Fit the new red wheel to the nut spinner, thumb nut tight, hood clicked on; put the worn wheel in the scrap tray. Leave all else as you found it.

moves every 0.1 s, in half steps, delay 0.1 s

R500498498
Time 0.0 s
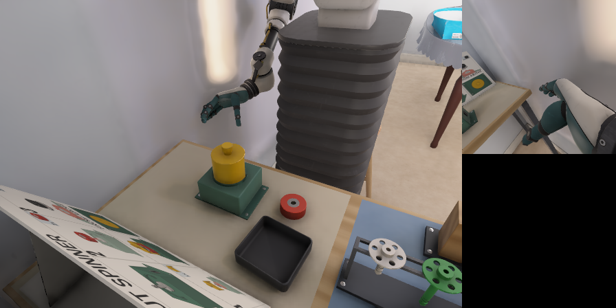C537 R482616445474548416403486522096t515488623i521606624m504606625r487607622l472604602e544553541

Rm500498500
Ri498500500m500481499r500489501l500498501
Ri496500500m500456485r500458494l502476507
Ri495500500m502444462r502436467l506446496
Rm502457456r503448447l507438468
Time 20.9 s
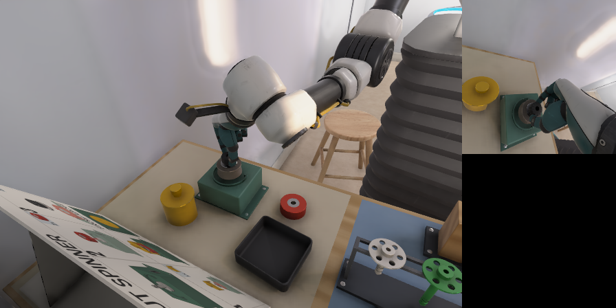C537 R491592368500600500463500593016t516524624i515566625m506544574r490540566l479539560e563554393

R504498500t502530490i504474490l501500497
Rt503532488i505472488m500500497r500500497
Rt502532488i505471488m500500497r500500497l501501497
R504496502500494500500m500500497r500500497l501501497
R502496502500484500500m500500497r500500497
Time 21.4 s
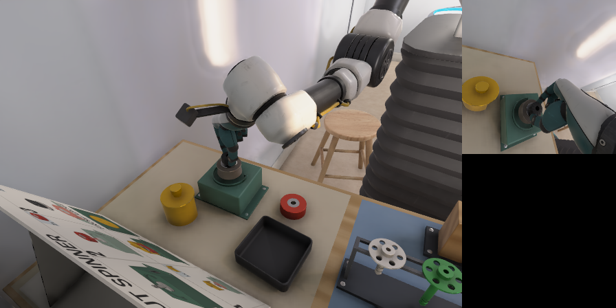C537 R491592368500600500463500593012t516527624i515565625m507544571r490540563l479539556e563554393

R502496502500470500500m500500497r500500497l500500498
R500496500500456502500
R500498500498440502500m500500497r500501497l500500498
R498496500498424500500
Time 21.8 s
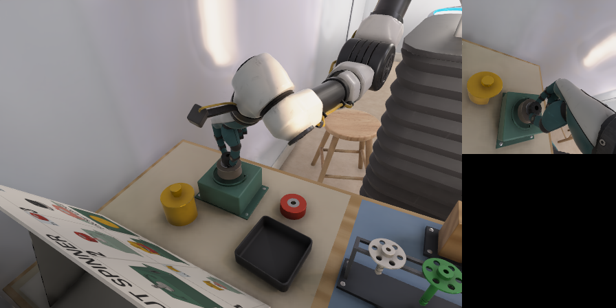C537 R491592368501600500446500584012t518527624i516565625m507544567r490540559l479540553e567558396

R496496498498408500500i504470487m500500497l500501498
R496496496500396502500t499530488m500501498r499501499
R496496494500386502500
R498496494498382502500
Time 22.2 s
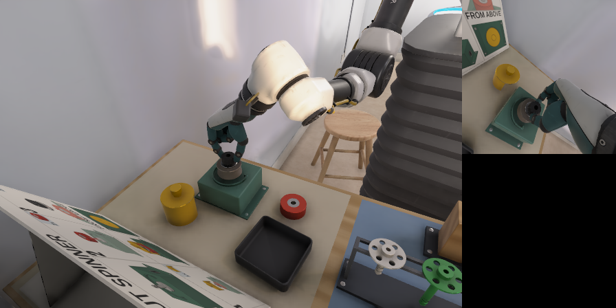C537 R491592369501600500408501540011t515528624i518565625m507544564r490541557l479541551e573568407

R502496494498384500500t507527490i502474489m500500499r500501499l500501500
R502496496498384500500t509524492i500477491
R504496494500384500500t511515496i495484494l500501499
R508496494500386500500t516514497i490484494r500501499
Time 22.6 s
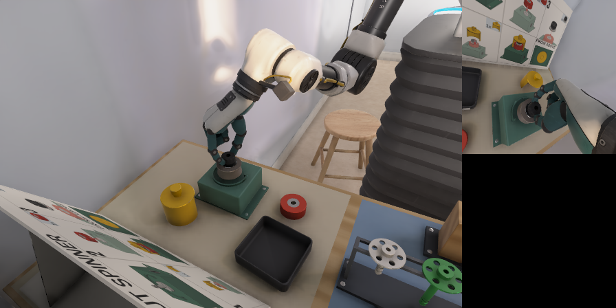C537 R490592368500600501409500459007t507531622i528562625m507545563r490542556l478542551e570573425

R506496496500386498500t514520494
R506496498498384496500t509524492i503479493
R508498496498386496500t505527490i504476490
R510498496498388498500t504529489i505472489l500500501
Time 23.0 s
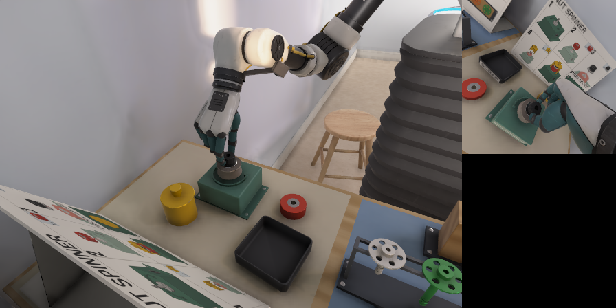C537 R489592368499600501466501406012t518528624i515565625m507545562r490543556l478542550e556565438

R510496498500388498500t504530488i506471487
R510496500500388498500
R510498502500394498500t504530488
R510496502502406498500
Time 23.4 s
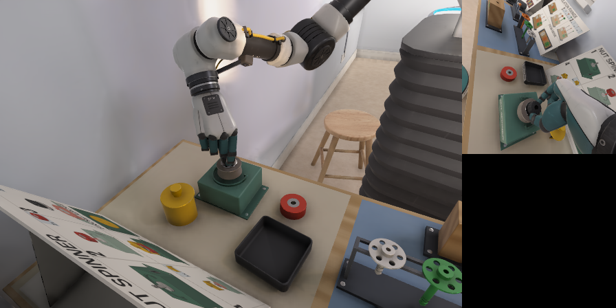C537 R489592367498600500542501409012t518528624i515565625m507545562r490543556l478542551e544554428

R510496504502428498500
R510496506504460496500
hold
hold
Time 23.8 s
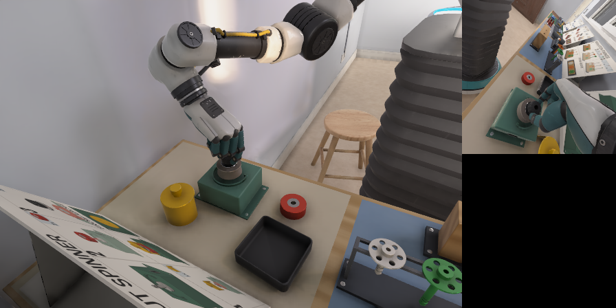C537 R490592366499600499581500441012t518528624i515565625m507545562r490543556l478542551e540543412

R510496506502500500500t502530488
hold
hold
R506496502500500500500
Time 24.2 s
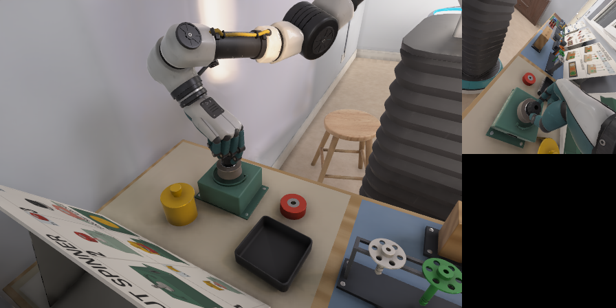C537 R490592366499600499582500442012t517528624i515565625m507545562r490543556l478542551e540543412

hold
hold
R506496502
R504496500500500500500
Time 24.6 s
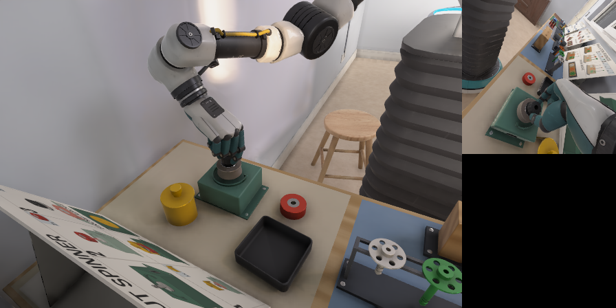C537 R490592366499600498582500443012t517528624i515565625m507545562r490543556l478542551e540543412

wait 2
Rt501530488
hold
R506496502502502500500t501517495i503483495
R508496506504504498500t500502500i500498500
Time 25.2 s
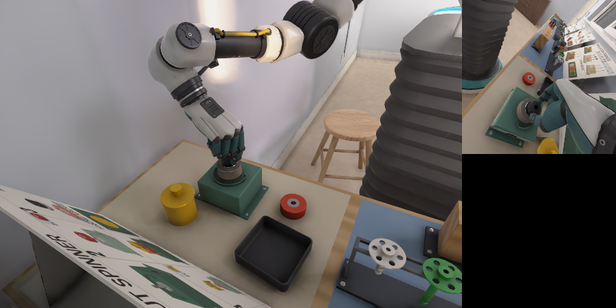C537 R490592366499600498582500443011t517528624i515564625m507545562r490543556l478542551e539542412

R508496506504518498500t500498500i500502500
R506496506504542498500t501497500i500504500
R504498506502568500500t501494500i500507500m500500502r500499502l500499501
R504498504500590500500t500494500i500507500m500499506r500498504l501498503
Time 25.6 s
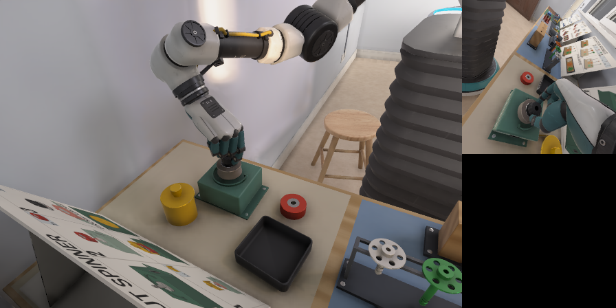C537 R490592367500600500573500432016t516525624i515567625m507545562r490543556l478542551e541546416

R504496502498604500500t499496500i500504500m500500507r500497505l501498506
R504496500498610500500t499499500i500501500m500500506r500499506l501499503
R504496500498612500500t499501500m500500506l500500502
R504498498498612500500r500500504l500500502
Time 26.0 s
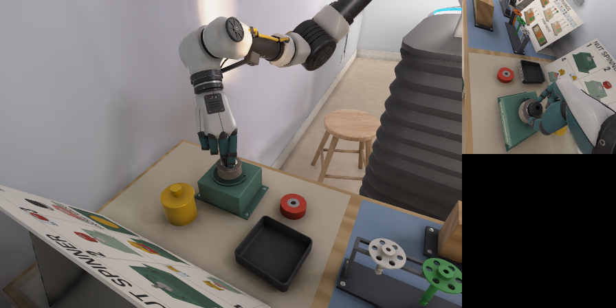C537 R490592368500600501513501401024t516520624i515573625m507544569r490540561l478540556e548559435

R502498498498612502500m500499503
R502496498500612502500r500500502
R502496500500614502500m500500501r500500502l500500502
R502498500502614500500
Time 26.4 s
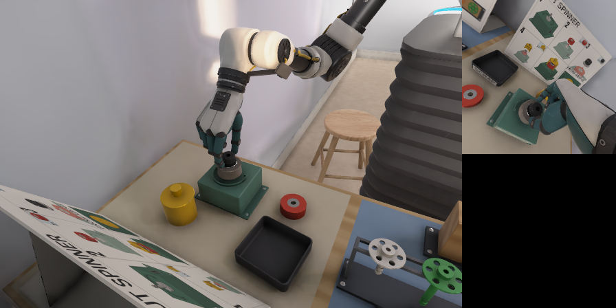C537 R490592367501600500439500421023t515521624i515573625m507543573r490540565l478540558e561569436

R502500502502616500500
R502498500502618500500l501499501
R504496500504620500500
R504496500504620500500
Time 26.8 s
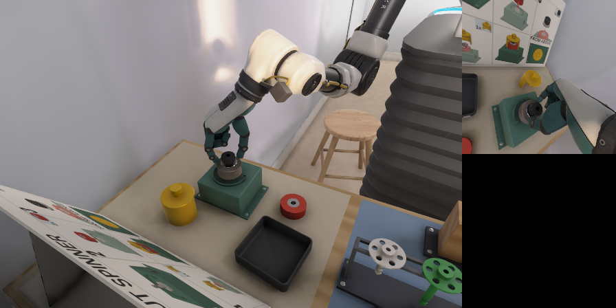C537 R490592368501600498401501490023t515521624i515573625m507544574r490540566l478540559e573572418

R504496500504620500500
R502496500504618500500
R504496500504616500500
R504494500502604500500
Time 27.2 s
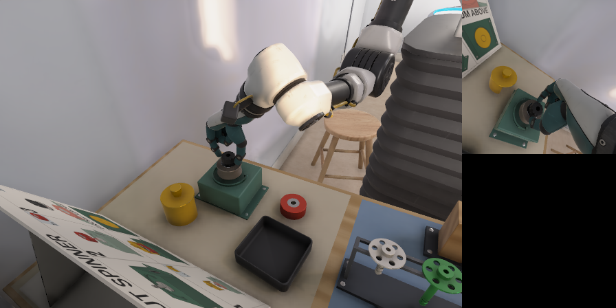C537 R490592367500600499426501567023t515521624i515573625m507544574r490540566l479539560e570563400

R504494502502586500500
R504494502502552500500
R504494502
hold
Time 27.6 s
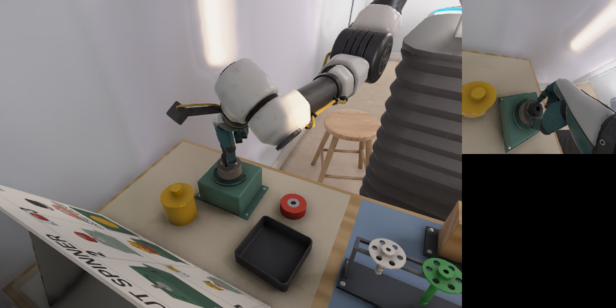C537 R490592368500600500477500597023t515521624i515573625m507544574r490540566l479539560e561550391

R504496500500500500500
hold
R502496500
Rt500505500i500495500
R502496500500498500500
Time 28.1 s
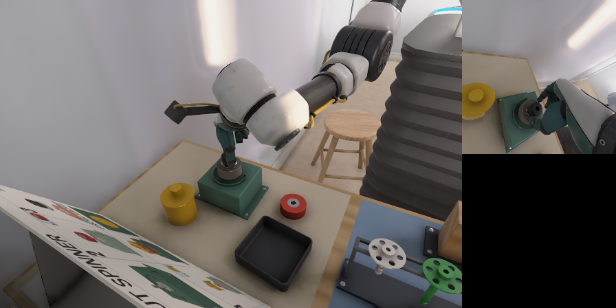C537 R491592368500600500478500598023t515521624i515573625m507544574r490540566l479539560e561550390

R504496500500496500500
R504498500500494500500t499504500i500495500
Rt499504500
R502496500498496500500t499499500i500495500
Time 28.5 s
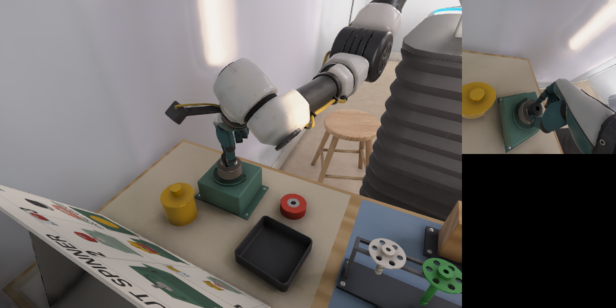C537 R491592367500600500476500597016t516525624i515568625m507544574r490540566l479539560e561550391

R502496500498494500500t500506499i501495499r500500499l500500499
R504498500500492500500t501513496i502488496m500500497r500500497l500500498
R504496500500480500500t502520494i503482494l501500497
R502496500500456502500m500500497r500500497
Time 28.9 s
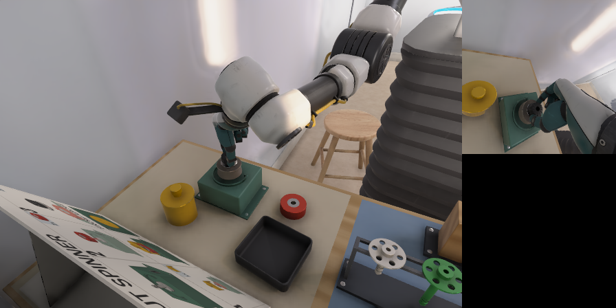C537 R491592368500600500472500596014t515526624i515566625m507544574r490540565l479539559e562551391

R502496500500428502500t501518495i503482494m500500497r500500497l501501497
R502496500500406500500m500500497r500500497
R502496500500390500500t501517495m500500497r500500497l500500498
R500496500500386502500m500500497r500500497l500500498
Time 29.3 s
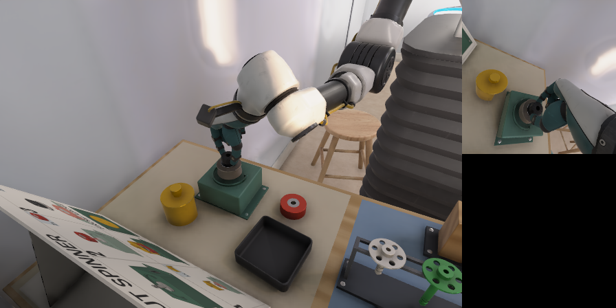C537 R491592367501600500433501574012t516528624i515566625m507544569r490540562l479540555e569561398

R502496500500384502500
R502496500500384500500m500500497r500501497l500501498
R502496500500384500500
R502496498500384500500i502483495m500500497l500501498
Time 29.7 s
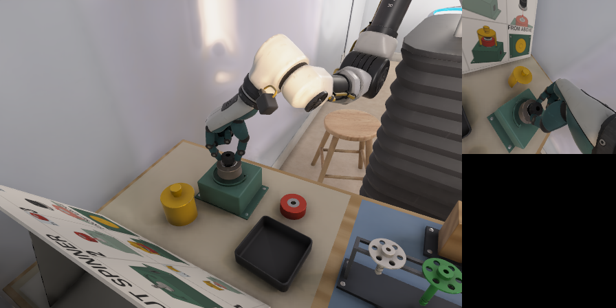C537 R490592368501600500400501502013t515527624i516566625m507544566r491540559l479540553e573571414

R502496498498384500500t502518495m500501498r499501499
R502496498498386500500
R502496498498388500500
R504496498500388498500r500501499l500501499
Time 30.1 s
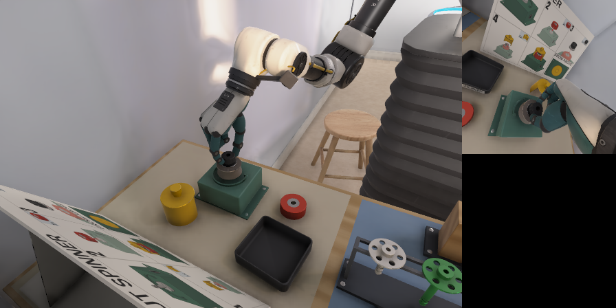C537 R490592367500600501430500429013t516527624i515566625m507545563r490542557l479541551e564571433

R504496498500386498500
R502496498500388498500
R502496500498390498500
R504496500498390498500
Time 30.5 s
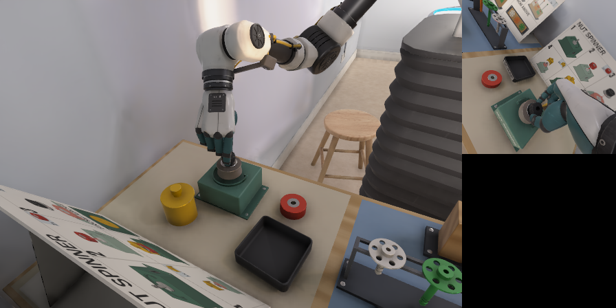C537 R490592367499600501501501400013t516527624i515566625m507545563r490542556l478542550e550561436

R504496500500392498500
R504496500500404500500
R504496500500422500500
R506494500502454500500
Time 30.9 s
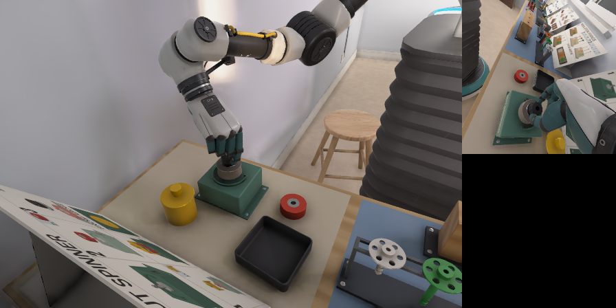C537 R490592367500600500568500427013t517527624i515566625m507545563r490542556l478542550e541548419

Rt499519495r500501500
hold
R504496500500500500500
R504496500
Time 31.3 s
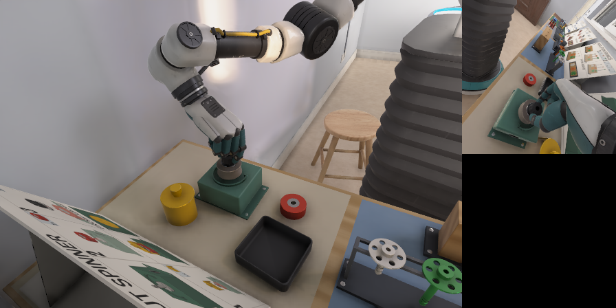C537 R490592367500600500582500442013t517527624i515566625m507545563r490543556l478542550e540543412

hold
Rt500518495
Rt499509498i501492498
R504496500500504500500t500499500i500501500
R504496500500522500500t500498500i500502500
R504496500500548500500t500496500i500505500
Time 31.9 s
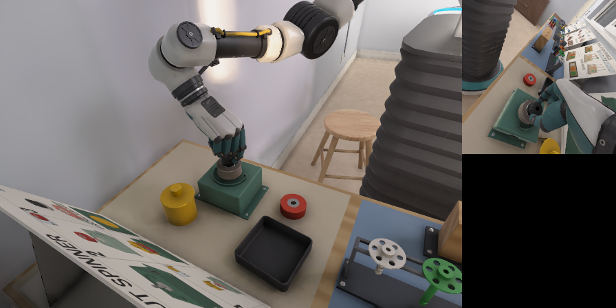C537 R490592367500600500581500442015t516526625i515566625m507545563r490543556l478542550e540543412

R504498502502574500500t499495500i500506500m500499503r500498502l500499502
R502498504500592500500m500499507r500497504l500499503
R504496502498604500500m500498507r500498507l501498506
R504496500498608500500t499500499m499500506l501498505
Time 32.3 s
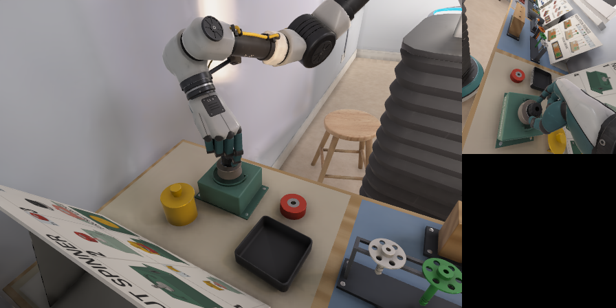C537 R490592367500600501546501411022t516521625i515572625m507544566r490541558l478541552e544554426

R504498500500612500500m499500505r500500504l500500502
R502498500500612500500t499501500r500500502l500499502
R502498498500612502500r500500502l500500502
R500496500500614502500r500500502
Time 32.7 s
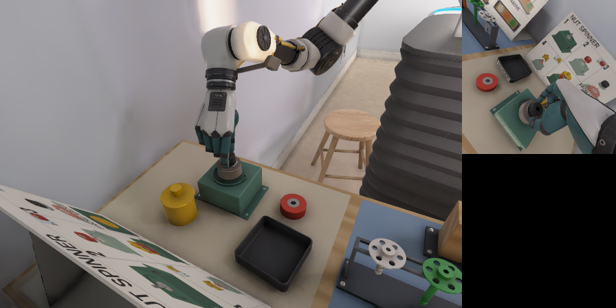C537 R491592367501600501471501404022t515521624i515573625m506543573r490540564l478540556e555565438

R502498500500614502500l501500502
R502498502502616500500
R502498500502616500500
R502498500504618500500
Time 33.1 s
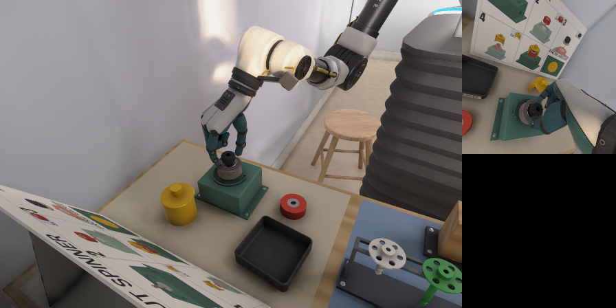C537 R490592367501600499411500455022t515521625i515573625m506543574r490540566l479539559e569572427

R504500500504618500500
R504498500504620500500
R502496500504620500500
R502496500504618500500
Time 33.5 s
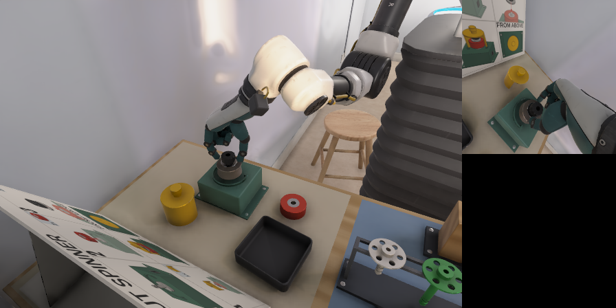C537 R490592367501600498406501535022t515521625i515573625m506543574r490540566l479539559e573569407

R504496500504614500500
R506494502502602500500
R506492502502580500500
R504494502502546500500
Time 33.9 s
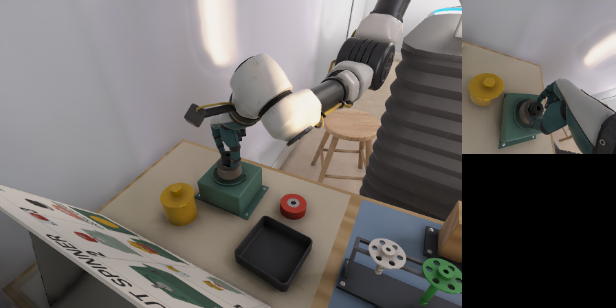C537 R490592367500600499459501591022t515521625i515573625m506543574r490540566l479539559e564555393

hold
hold
Rt500502500
R502496500500498500500t500506500i500496500
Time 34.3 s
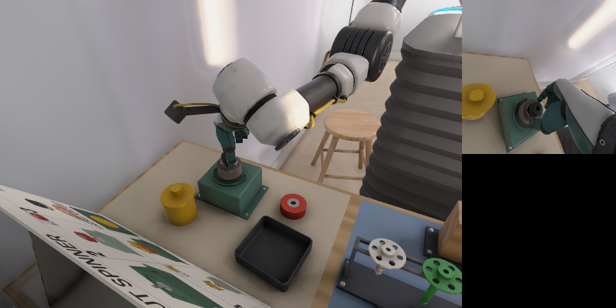C537 R491592367500600500478500598022t515521625i515573625m506543574r490540566l479539559e561550390

R502496500500496500500
R502496500500496500500t500505500i500496500
R504496502500496500500t500505500i500496500
R504496502500496500500t500500499i500496500
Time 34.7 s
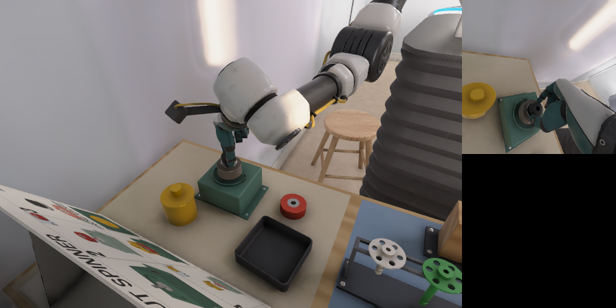C537 R490592367500600500476500597016t515526625i515570625m506543574r490540566l479539559e561550391

R504496502500494500500i500496500
R502496500500492500500i500496500
R502496500500486500500t500507499i500497499
R502496500500466500500t501514497i501491497m500500498r500500498l500501498
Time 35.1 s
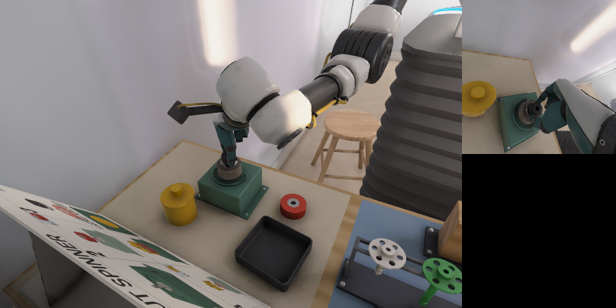C537 R491592368500600500472500596015t515525624i515567625m506543574r490540566l479539559e562551391

R502496500500442500500t501520495i502484495m500500497r500500497l500500497
R502496500498414500500t501520495i502483495
R502496500498396500500t501519495i503483495m500500497r500500497l501500498
R502496502500388502500m500500497r500500497l501501498
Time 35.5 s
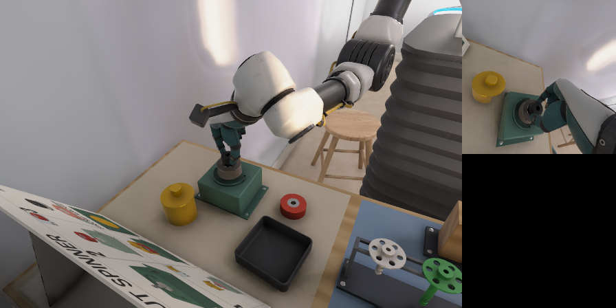C537 R490592367501600500438501579012t515528624i515567625m506543571r490540563l479539557e567560397

R502496502500384502500m500500497l501501498
R500496500500384502500m500500497r500500497l500500498
R500496500500384502500m500500497l500500498
R502496498500386500500
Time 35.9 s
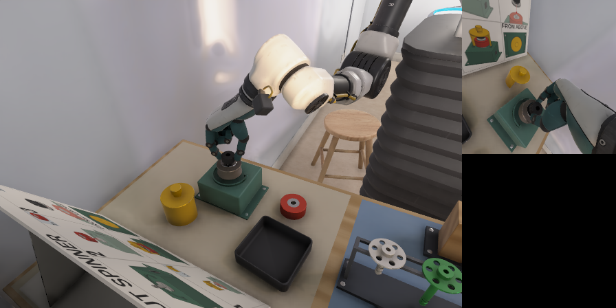C537 R491592367501600500400501510012t515528624i516566625m506543568r490540560l479540554e574571412

R502496498498384500500m500500497r500501497l500501498
R502496498498386500500
R502496498498388498500
R502496498500388498500m500501499r499501499l500501499
